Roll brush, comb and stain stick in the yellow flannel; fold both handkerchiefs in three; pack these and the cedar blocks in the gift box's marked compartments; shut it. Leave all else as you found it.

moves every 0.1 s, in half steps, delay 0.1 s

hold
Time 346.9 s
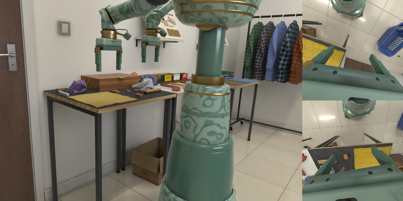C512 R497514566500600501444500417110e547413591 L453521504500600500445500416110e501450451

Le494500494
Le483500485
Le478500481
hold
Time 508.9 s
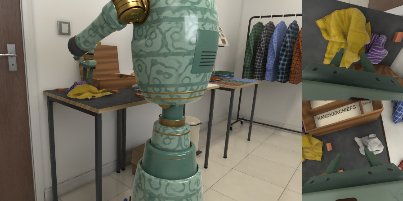C512 R478532639471592526569501573070e564479647 L406546596490599508433487574052e418497520

R486504481 L504496488498520501500
R496500493499500498500
hold
hold
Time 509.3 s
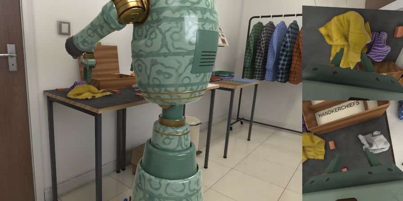C512 R475533636473593525569501572070e558480647 L406546594490599508442488581052e416497517

R489504486497502499460 L505498490498514501478
R477508472495502496500 L508498479497528502500
R473508465494502494500 L507498470498532504500
R473506465494502494500 L507498470498534504500
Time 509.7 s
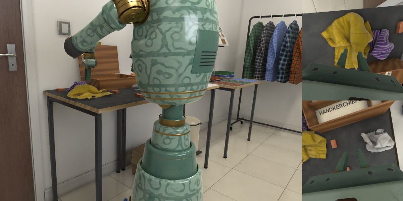C512 R472534632475594522570501572030e554481647 L407545591490599508454488588030e415498515

R476506466494502494500 L510498470497534502500
R476508466495502496500 L511498472497534502500
R473508465495502496500 L510498470497532502500
R473508465494502494500 L510500470497532502500
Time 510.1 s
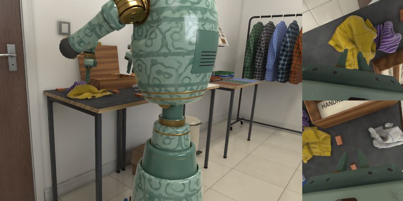C512 R466536624479596519571502570030e544483646 L409545585490599509479489597030e413499509

R476508466494502494500 L509500473498532504500
R476508466492504495500 L509498473496534505500
R476510466492504495500 L510498470495534503500
R474512467495504496500 L510498470497534502500
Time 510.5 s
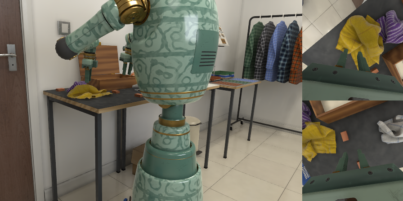C512 R461538617484598514573502568030e535484643 L412545578489599509505492600030e411500503

R474512467496504498500 L510498470497532502500
R477512467496506498500 L510498470497532502500
R477514467496506498500 L510498470497534502500
R477514467496506498500 L509498473498532504500
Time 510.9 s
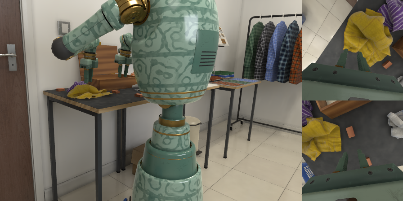C512 R455541609487599512576502565030e526485640 L414545572490599509530495595030e409500497

R481512470 L508500476498528504500
R484510475497504499500 L506500480497524502500
R487508482497504499500 L507498484498518501500
R493506488499502498500 L504498488500512500500
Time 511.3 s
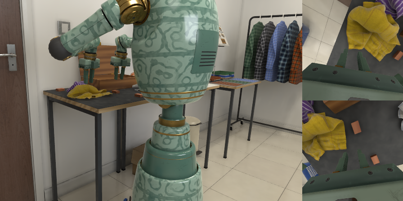C512 R451544603489599510578503563030e520487636 L415545567489599509549497587030e408500492

R496502493 L503498493500506500500
hold
L500500500
hold
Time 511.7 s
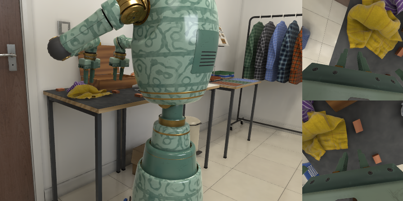C512 R450545602490599510578502562030e518488634 L416545566490599510553497585030e408500490

R499500498500502500476 L500500500500498500477
R495508496497504499500 L500508500499494498500
R490518495496504498500 L500518500497488495500
R481530493494506494500 L498530501495482492500e514516510
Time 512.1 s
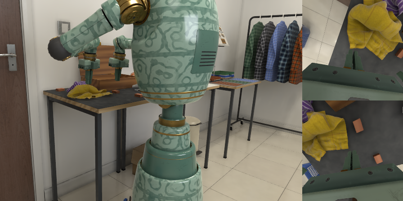C512 R449546602490599509579502561002e517488634 L415546566490599509550497587004e408500490

R476538489493508493500 L498540501493476493500
R474540488493510493500 L498542501493474493500
R475540490493510493500 L499542503494474490500
R477542491492508495500 L499540503495478492500
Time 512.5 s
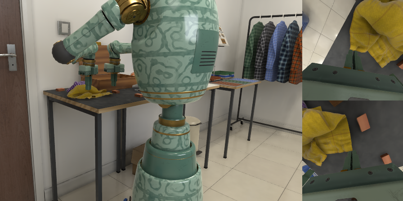C512 R444555600497600504583501555002e512492628 L415555566496600502534499594004e411503493

R480544491495506496500 L500538500497484495500
R490540495496504498500 L502536499
R496534498 L500532500
R500526500 L500526500
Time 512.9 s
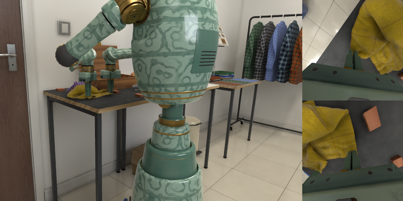C512 R440564598500600500586500552002e508496622 L415564567500600500524500597004e414507494

R500518500 L502518499
R502510499
L500500500500500500497
hold
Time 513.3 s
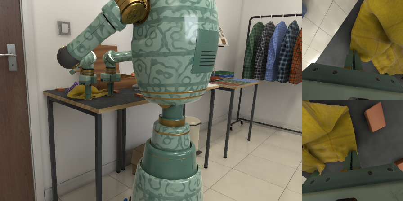C512 R440568598500600500585500552002e508498620 L415567566500600500524500597004e415508494

L500500500500500500506
hold
hold
L502498499
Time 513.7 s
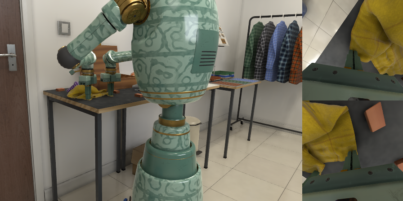C512 R440568598500600500585500552002e508498620 L415567567500600500524500597002e415508494

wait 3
R500500500 L500500500
R500502500 L500502500
R500504500 L500504500
R502504499 L502504499
R502502499 L502504499
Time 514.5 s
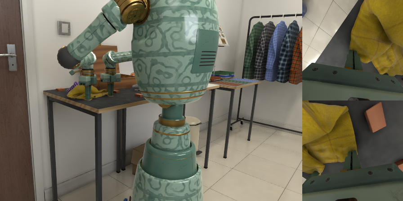C512 R440568598500600500585500552002e508499620 L415568567500600500524500597002e415508494

R502504499
R507504500500498500500 L500504493500506500500
R516504499500492500500 L500504486500512500500
R527504497502488499500 L500504474500518500500
